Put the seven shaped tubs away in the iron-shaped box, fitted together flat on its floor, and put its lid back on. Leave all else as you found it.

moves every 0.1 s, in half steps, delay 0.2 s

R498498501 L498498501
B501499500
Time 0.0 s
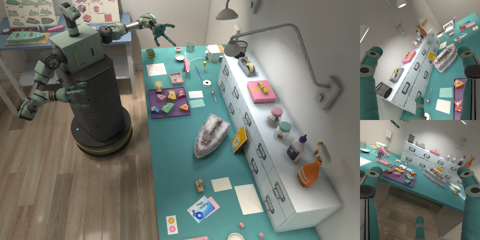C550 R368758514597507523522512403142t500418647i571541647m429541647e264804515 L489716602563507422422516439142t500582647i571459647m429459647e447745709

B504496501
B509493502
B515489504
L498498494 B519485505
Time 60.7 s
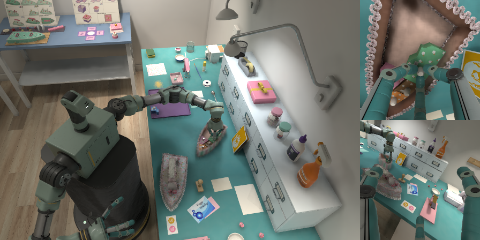C550 R456758336587507548547512413142t500418647i571541647m429541647e356804308 L566814485509599494592494539014t500516646i512493645m486493646e499761522

Lt500502500i503498500m498499500
L497488500t500502501i503498501m498498501
L497472500t500503501
L498446501503500503500i502499501m498499501
L498420501508500509500
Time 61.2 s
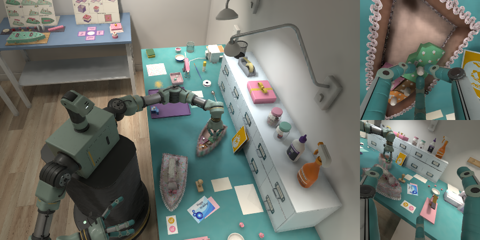C550 R456758336587507548547512413142t500418647i571541647m429541647e356804308 L566813485509599494592494539021t500519646i516491646m484491646e499761522

L483410517513508507500
L453416543520520496500
L420440575525532483500
L399464597527540470500
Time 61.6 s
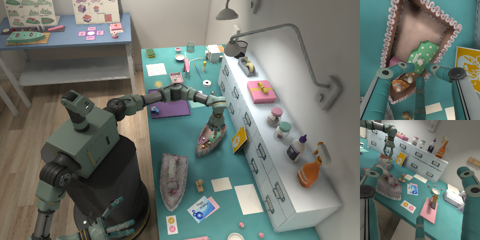C550 R457758336587507548547512413142t500418647i571541647m429541647e356804308 L565801487505600499593495537024t500520647i517490646m483490647e501754520

L388482606529542466500
L386490607532544466500
L387494605534544469500
L387496605535544477500
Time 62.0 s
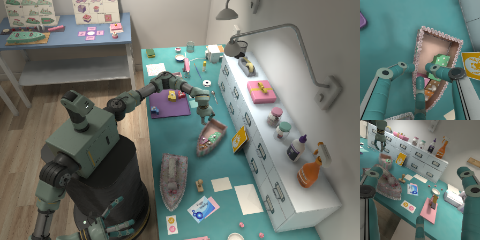C550 R456758336587507549548512413142t500418647i571541647m429541647e356804308 L549795504524596513596475512024t500520647i517490646m483490647e486749539

L387498605536542484500e347436575
L388500606535540492500e347434559
L389504608534538501500e351430541
L391508607532536508500e353438529
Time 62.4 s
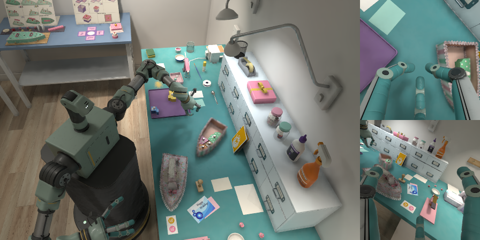C550 R456758336587507548548512413142t500418647i571541647m429541647e356804308 L530794522541588524591462481024t500520647i517490646m483490647e459741557

L392512608533536515500e362440514
L391514607532534523500e376442503
L392516608530534530500e391444493
L393516607528532534500
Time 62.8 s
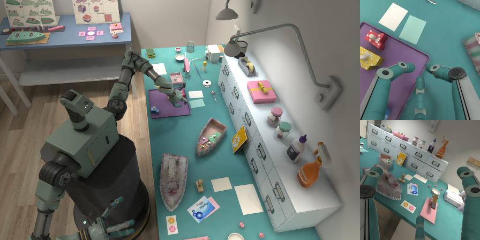C550 R456758336587507548548512413142t500418647i571541647m429541647e356804308 L511796541544584532585473455024t500520647i517490646m483490647e434730562

L400516602525532534500
L408514593522528531500
L425510576517524525500
L444506555512516518500
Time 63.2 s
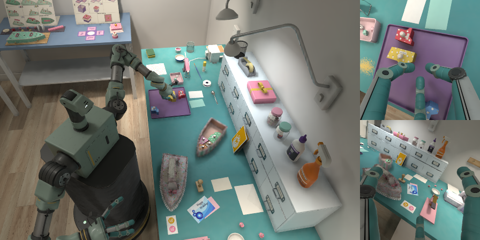C550 R456758336587507548547512413142t500418647i571541647m429541647e356804308 L493799559534586538577498436024t500520647i517490646m483490647e416720560

L465504533507510512500
L483502517
hold
hold
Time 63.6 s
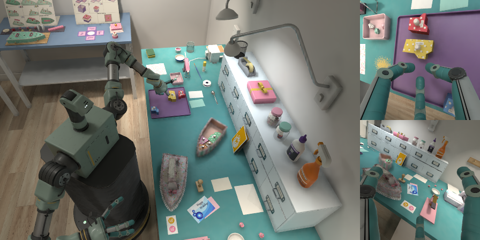C550 R456758336587507548547512413142t500418647i571541647m429541647e356804308 L484801568528587541570511429024t500520647i517490646m483490647e409713558

hold
L506500508494500505500t500504500i504498500m497498500
L515504516483500511500
L531508529471500521500m497498500e546502506
L541512538460500527500e567512510
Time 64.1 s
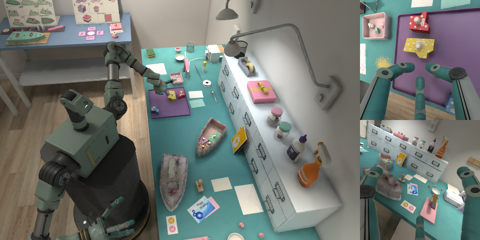C550 R456758336587507548547512413142t500418647i571541647m429541647e356804308 L484801569527588540569511429027t500522647i518489646m481490647e409713557

L552516545454500532500e588526514
L555518546450500533500
L549528535457500527500
L534538524468500518500
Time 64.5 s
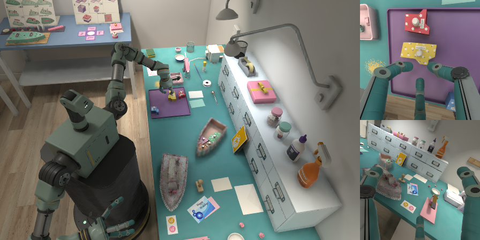C550 R456758336587507548547512413142t500418647i571541647m429541647e356804308 L491804575511598518568506427032t500524647i521488646m479488647e419714559

L517542512482500509500
L505538506
L498524501
hold
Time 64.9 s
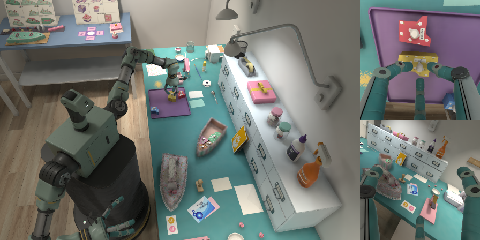C550 R457758336587507548547512413142t500418647i571541647m429541647e356804308 L496811579500600499568500427032t500524647i521488646m479488647e434722561

L497502500
hold
hold
Lt500497500i498501500m503501500
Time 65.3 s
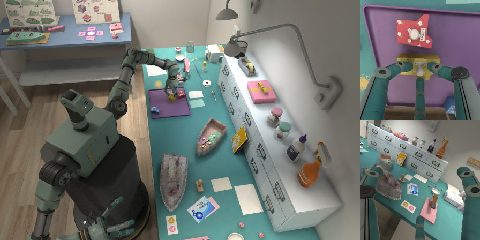C550 R456758336587507548547512413142t500418647i571541647m429541647e356804308 L496814579500600499568499427032t500524647i521488646m479488647e436724561

Lt500489500i491505500m510505500
Lt500497499i496502499m505502498
Lt500499500i499500500m502501500
Lt500495500i496502500m504503500
Lt500496501i497502501m503502501
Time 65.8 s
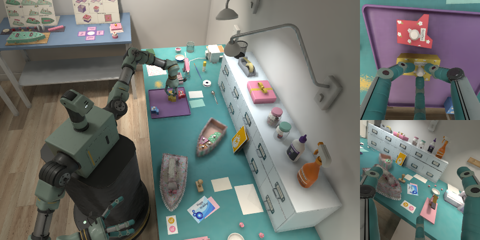C550 R456758336587507548547512413142t500418647i571541647m429541647e356804308 L496814579500600499568499427019t500517647i516491647m485491647e436724561

Lt500495500m504503500
Li498501499m503502499
Lt500494497i494504496m507504496
Lt500493496i493504495m508505495
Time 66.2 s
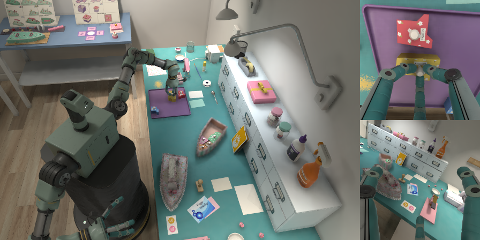C550 R456758336587507548547512413142t500418647i571541647m429541647e356804308 L496814579500600499568499427014t500515647i514492647m487493647e436724561

L497494500t500493496i492505495m509505494
L497480500t500492496i490505495m511506494
L499460498t500491495i489506494m511507493
L502428493500496500500
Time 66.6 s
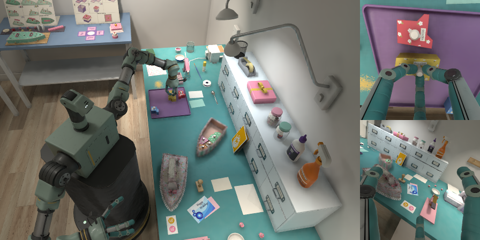C550 R456758336587507548547512413142t500418647i571541647m429541647e356804308 L496814579500600499568499427011t500513646i512493645m489493646e436724561

L507402484501488502500t500491496
L528404459501462502500e504464489
L552428427500432500500
L573458400500408500500t500491495i489507494m512508493
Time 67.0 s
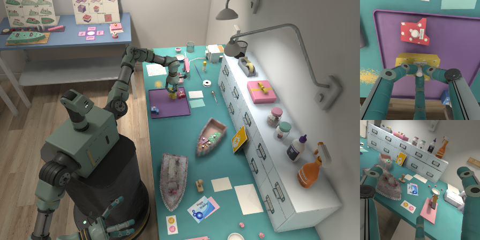C550 R456758336587507548547512413142t500418647i571541647m429541647e356804308 L497804578500600500570500428010t500513645i512493645m489494646e434719560

L583474386500394500500t500489494i487508492m514509491
L586480381500390500500t500488493i485509491m516510490
L586482381500388500500t500487493i484509490e581540489
L586484381500388500500e587554486
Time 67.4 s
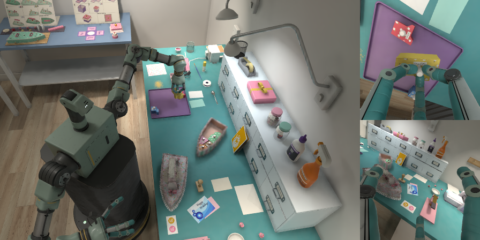C550 R456758336587507548547512413142t500418647i571541647m429541647e356804308 L508794564500600500595500467010t500512646i512493645m489494646e441717558

L586488381500386500500e594576483
L583492386500392500500e602598477
L580498392500398500500e603632468
L575502398502404499500e609652453
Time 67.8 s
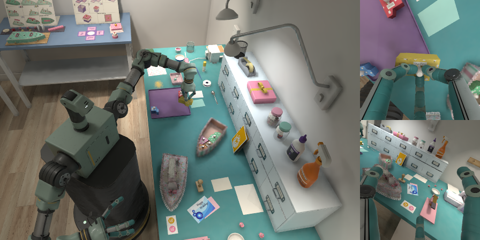C550 R456758336587507548547512413142t500418647i571541647m429541647e356804308 L524792544499600500595501532009t500512645i512493645m489494646e455725556

L573504400500406497500e606640434
L573504397500408497500e607604419
L575502393500406500500e603556411
L577504391500406500500e596524409
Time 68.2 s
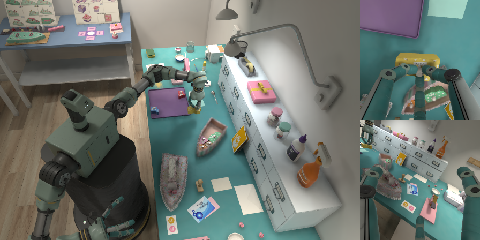C550 R457758336587507548547512413142t500418647i571541647m429541647e356804308 L538793526499600500560501580009t500512645i512493645m489494646e473748549

L575506398502420499500e582510413
L565510409502438499500e573502418
L550514428502462499500e554502433
L535514448t500491496i490507495m511507494e538498451
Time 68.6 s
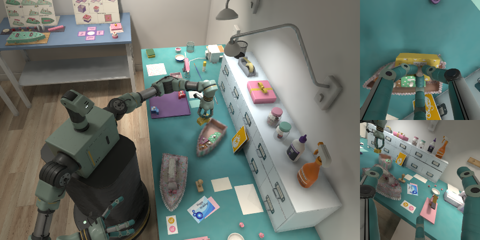C550 R457758336587507548547512413142t500418647i571541647m429541647e356804308 L551794508499600499510501599009t500512645i512493645m489494646e490756534

L520508471t500492496
hold
hold
hold
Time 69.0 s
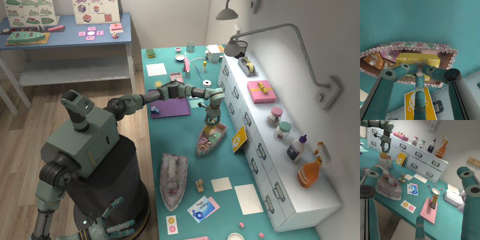C550 R456758336587507548547512413142t500418647i571541647m429541647e356804308 L559797497499600500493500600010t500513646i512493645m489494646e497755525

L505508496507498512500
L509518492513496523500e539474443
L511524491514496520500
L505524496509498511500
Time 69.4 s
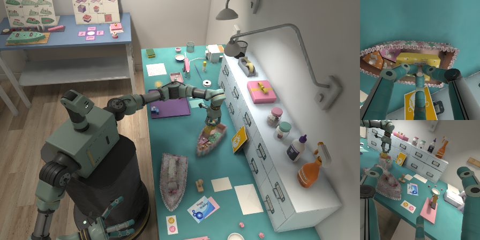C550 R456758336587507548547512413142t500418647i571541647m429541647e356804308 L560798497496600502493498600010t500513646i512494646m489494646e498755524

L493526503
L485530507e495506509
L485534507e492508512
L489536506e495504509
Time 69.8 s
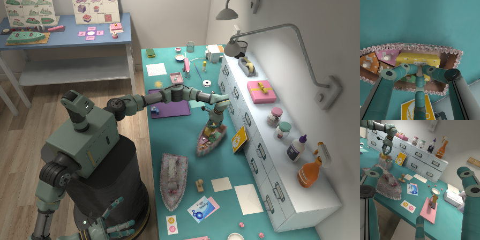C550 R456758336587507548547512413142t500418647i571541647m429541647e356804308 L560803496489599507492492599010t500513646i512494646m489494646e502753518

L489538499e495508507
L488538494
L489528493
L492518496
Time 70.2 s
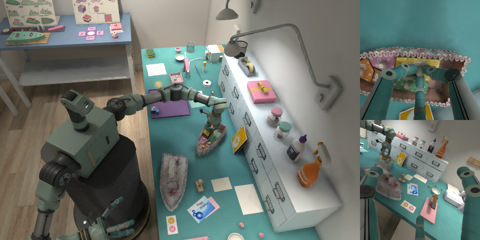C550 R456758336587507548547512413142t500418647i571541647m429541647e356804308 L559810497489599507492492599010t500513646i512494646m489494646e501754520

hold
hold
hold
Lt500493497i492505496m508506496
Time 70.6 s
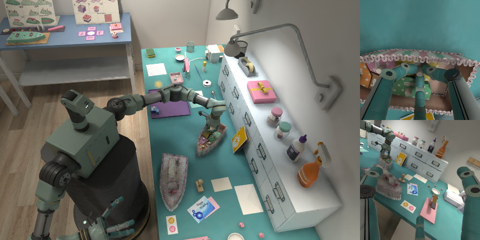C550 R456758336587507548547512413142t500418647i571541647m429541647e356804308 L558813496489599507492492599010t500513646i512494646m489494646e500756521

L498498501t500498499i497502499m503502499
Lt500501500i501500500m499500500
Lt500502500i502499500m498499500
Lt500503500i503498500m497498500
Lt500503500i503498500m497498500
L497496500
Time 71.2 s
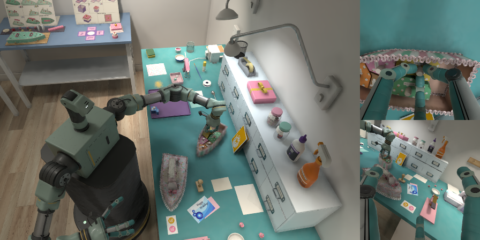C550 R456758336587507548547512413142t500418647i571541647m429541647e356804308 L558814496489599507492492599013t500515646i514493646m488493646e500756521

Lt500502500m497498500
Lt500502500i501499500
Lt500502500i501499500m498499500
L497494500
L497478500
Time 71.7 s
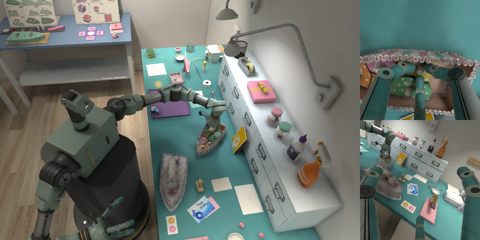C550 R456758336587507548547512413142t500418647i571541647m429541647e356804308 L558813496489599507492492599022t500519646i517491646m484491646e500756521

L497458500497498497500t500501500
L494426502494498489500
L485408507491498479500
L455414524493492472500
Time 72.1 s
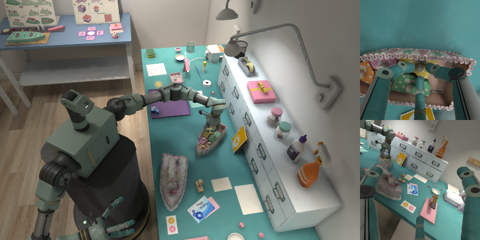C550 R456758336587507548547512413142t500418647i571541647m429541647e356804308 L558810496490599506491493599024t500520646i517490646m483490646e500755521

L422436540500486469500
L390460558506478469500
L371474566509474467500
L359484573509470470500
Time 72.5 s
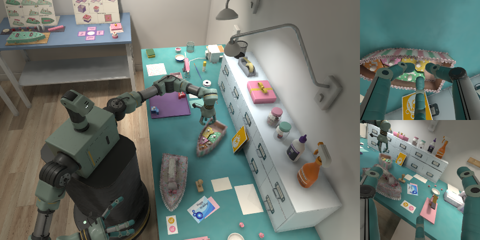C550 R456758336587507548548512413142t500418647i571541647m429541647e356804308 L550797501506600504485497599024t500520646i517490646m483490646e491751534

L354490574507470471500
L351492574504470479500e341428577
L351494574501470486500e339436561
L354496574496470495500
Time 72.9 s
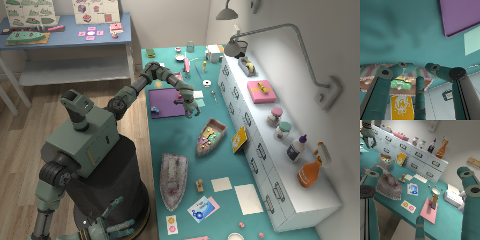C550 R456758336587507548548512413142t500418647i571541647m429541647e356804308 L527794513523597512468496595024t500520646i517490646m483490646e466742553

L357498577494470502500
L357502577492470509500
L357502577491470515500
L364502574491470518500e353480496
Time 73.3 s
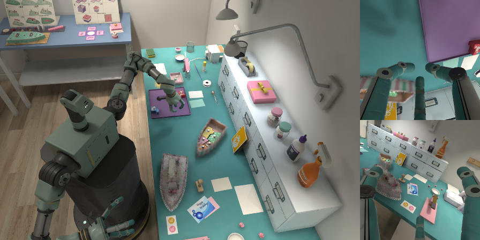C550 R456758336587507548548512413142t500418647i571541647m429541647e356804308 L502794526524596515451499587024t500520646i517490646m483490646e438732562

L376502569491472518500
L400502555493478516500
L426500542496484514500
L455500524498490510500
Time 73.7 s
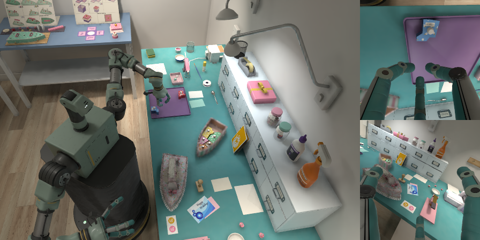C550 R456758336587507548548512413142t500418647i571541647m429541647e356804308 L479795539513598513437498578024t500520646i517490646m483490646e411728562

L477498513
L491498505
hold
hold
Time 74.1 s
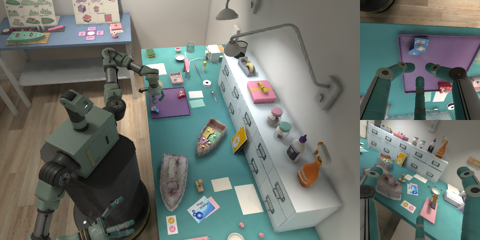C550 R456758336587507548547512413142t500418647i571541647m429541647e356804308 L471795543507599512433496574024t500520646i517490646m483490646e402726560

L493512501497500503500t500504500i504498500m496498500
L487526503491500505500
L478548508486500509500
L475562510482500509500
L476570509485500510500
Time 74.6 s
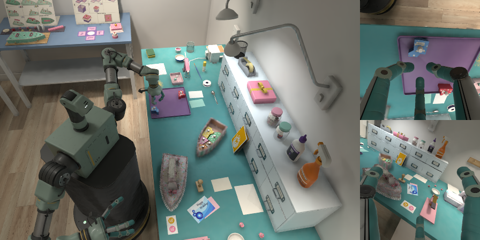C550 R456758336587507548547512413142t500418647i571541647m429541647e356804308 L470797543506599510433496574029t500523646i519489646m481489646e402726560

L482566507489500506500
L490554503
L496540501
L497522500
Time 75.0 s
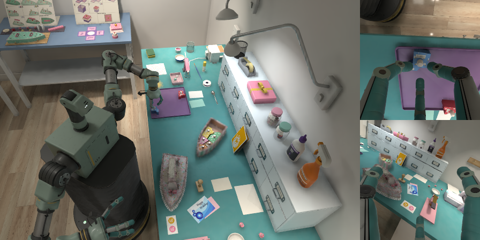C550 R456758336587507548548512413142t500418647i571541647m429541647e356804308 L466808544500600501433500574032t500524646i521488646m479488646e401731560

hold
hold
hold
Lt500497500i497501500m503502500
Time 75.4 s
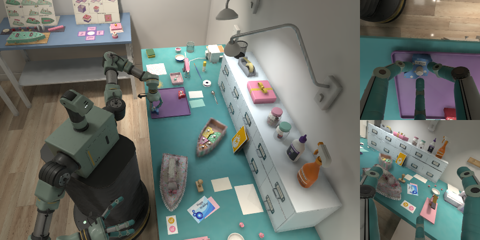C550 R456758336587507548547512413142t500418647i571541647m429541647e356804308 L466814544500600500433500574032t500524646i521488646m479488646e401733561

Lt500489500i490505500m510505500
Lt500489500m510505500
Lt500497499i495503498m505503498
Lt500498500i498501500m502501500
Lt500497499i496502498m504503498
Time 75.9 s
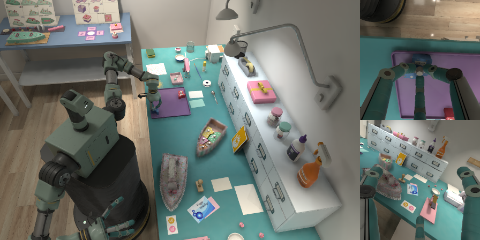C550 R456758336587507548547512413142t500418647i571541647m429541647e356804308 L466814544500600500433500574014t500515646i513492647m487492647e401733561

Lt500490497i489506495m511506495
Lt500486493i483510489m518510489
L499496498t500486493i483511489m518510489
L500480500e494500499
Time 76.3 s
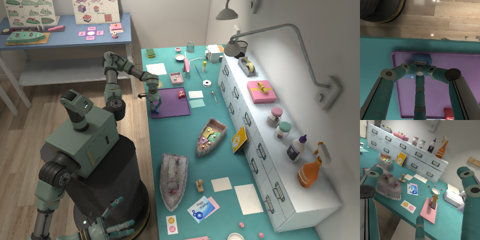C550 R456758336587507548547512413142t500418647i571541647m429541647e356804308 L466814544500600500433500574011t500513646i511493646m489494646e401733561

L500458500
L507426497500502500500i483510490
L521406491498504501500
L556410477500512500500
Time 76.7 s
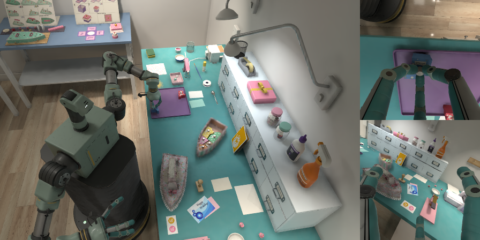C550 R456758336587507548547512413142t500418647i571541647m429541647e356804308 L466810544500600500433500574009t500513646i511493645m490494645e401733561

L595432464500518500500
L624458453500524500500e639500516
L637474450498526501500
L641482448497526500500
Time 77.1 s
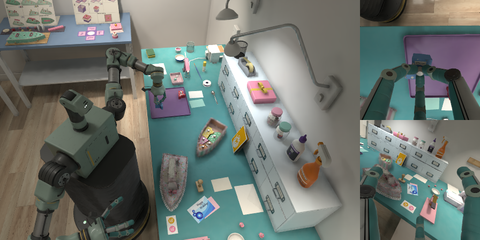C550 R456758336587507548547512413142t500418647i571541647m429541647e356804308 L477796540500600501439500579009t500513646i511493645m489494645e408726561

L639486446499526498500
L639488446500526497500
L636490446502526499500
L639494446500526500500
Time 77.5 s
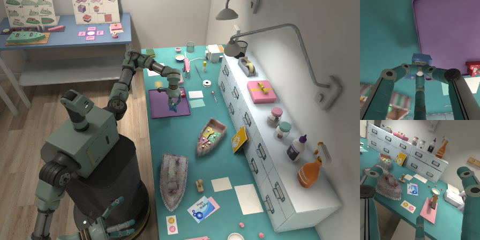C550 R457758336587507548547512413142t500418647i571541647m429541647e356804308 L502793532500600500452500588009t500513646i511493645m489494645e435729562

L639498446500526500500
L638502448499526498500
L636504446500526497500e636590420
L636506446500526497500e629574406
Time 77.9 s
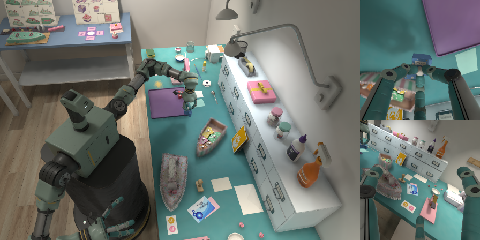C550 R456758336587507548547512413142t500418647i571541647m429541647e356804308 L526792523499600500466500594009t500513646i511493645m489494645e461738556

L636506446502524499500e625540394
L627510451502520499500e608514395
L613512458503516497500e590496401
L586510469e567490420
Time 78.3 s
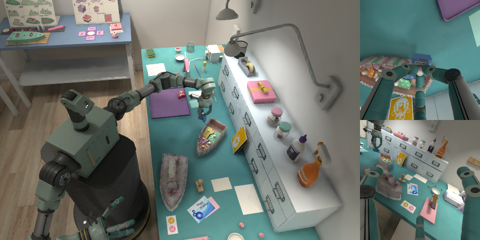C550 R457758336587507548547512413142t500418647i571541647m429541647e356804308 L550794514499600499480501598009t500513646i511493645m489494645e484751541

L559508481e543490442
L531504490
hold
hold
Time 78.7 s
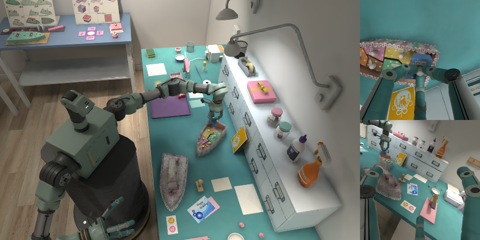C550 R456758336587507548547512413142t500418647i571541647m429541647e356804308 L565797508499600499486500599009t500513646i511493645m489494645e497750526

hold
hold
L501504492514510504500
L503512485526516507500e522484464
L505522483525516505500e525482464
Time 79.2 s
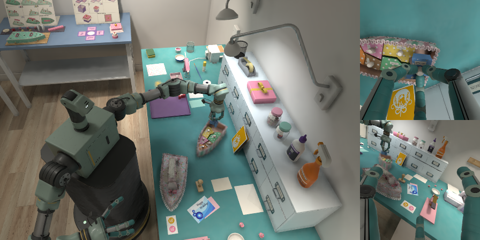C550 R456758336587507548547512413142t500418647i571541647m429541647e356804308 L566797508500600500486500599009t500513646i511493645m489494645e498750525

L502526493515508503500
L499528506
L497528513
L499532514
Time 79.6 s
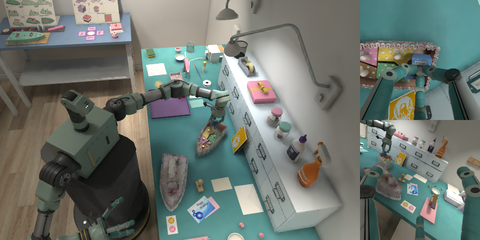C550 R457758336587507548547512413142t500418647i571541647m429541647e356804308 L567801506497599513494487599009t500513646i511493645m489494645e501747520

L498534510
L492538509
L488536507499498498500
L488528507
